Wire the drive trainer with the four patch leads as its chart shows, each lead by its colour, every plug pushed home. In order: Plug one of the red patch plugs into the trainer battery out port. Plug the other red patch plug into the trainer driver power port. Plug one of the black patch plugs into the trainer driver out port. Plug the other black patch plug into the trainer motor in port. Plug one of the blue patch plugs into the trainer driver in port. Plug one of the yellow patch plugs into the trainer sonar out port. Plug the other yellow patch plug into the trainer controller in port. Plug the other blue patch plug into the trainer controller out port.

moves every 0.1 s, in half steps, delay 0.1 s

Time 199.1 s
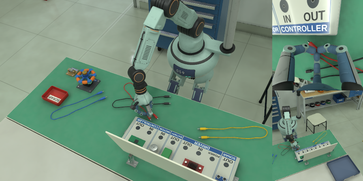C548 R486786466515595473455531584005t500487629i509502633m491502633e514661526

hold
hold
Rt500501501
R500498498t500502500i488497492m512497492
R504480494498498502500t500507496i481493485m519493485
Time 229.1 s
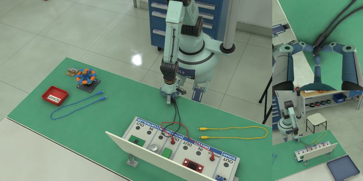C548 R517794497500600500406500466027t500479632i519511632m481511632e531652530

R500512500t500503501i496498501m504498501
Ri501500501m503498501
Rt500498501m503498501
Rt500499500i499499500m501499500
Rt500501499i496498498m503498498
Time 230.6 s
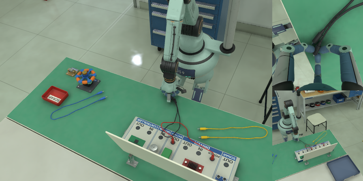C548 R517791497500600500406500466014t500483632i512507631m488508631e532651532

hold
R496500502500498500500
R480498510500492500500
R462498518500486500500
R454498522500482500500
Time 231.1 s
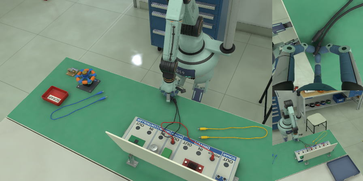C548 R516791498500600500407500464014t500483632i511507631m488508631e531650532

R452498522500482500500
R454496522500482500500t500505497m501495498
R458498520500482502500
R470506514
R484512508
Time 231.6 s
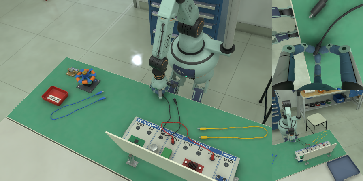C548 R503790503500600500414500449014t500483632i511507631m488507631e526650535

R492516504502500500500
R494516504
hold
R498502500i501498500
hold
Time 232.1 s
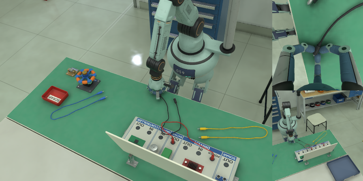C548 R500794505500600500415500447013t500483632i511507631m488507631e523653533

hold
Rt500504497m501497499
Rt500501499i500499500m501499500
Rt500499500i501501500m499501500
Rt500497500i503502500m497502500
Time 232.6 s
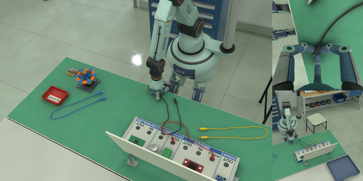C548 R500794505500600500415500447014t500483632i512507631m488507632e523653533

Rt500497500
hold
hold
hold
hold
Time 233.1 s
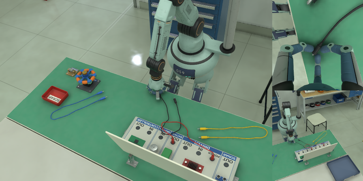C548 R500794505500600500415500447021t500480632i514509631m485509632e523653533

hold
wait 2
R500498500
R500494500
R500488500t500501500i502501500m499500500
R500482500i502501501m498500501
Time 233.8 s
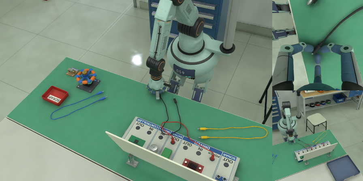C548 R500793505500600500415500447021t500479632i514509631m485509632e524652534

R500476500i502501501m498501501
R500472500i502501501
R500472500
R500482500
hold
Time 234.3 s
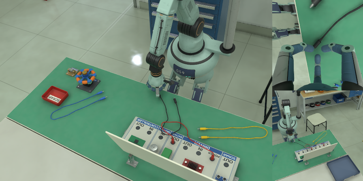C548 R500786505500600500415500447024t500480632i517510632m483510633e527649538

hold
R500500500
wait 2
R506480496498498500500
R512458492496494502500
R518442490496478506500
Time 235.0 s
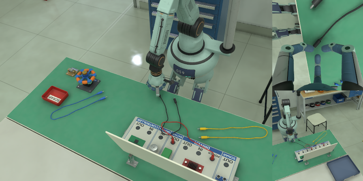C548 R501784505500600500415500447024t500480632i517510632m483510633e528647540

R522436488496460506500
R528438482500448506500
R536448478504440506500
R542466474508436504500
R546484470512438500500
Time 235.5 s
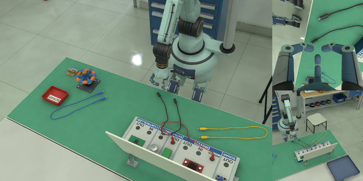C548 R508768500495600497442495419024t500480632i517510632m483510633e539641552

R546504468516438498500
R544522470520440496500
R538536474526442496500
R532546478528444496500
R528554482528450494500
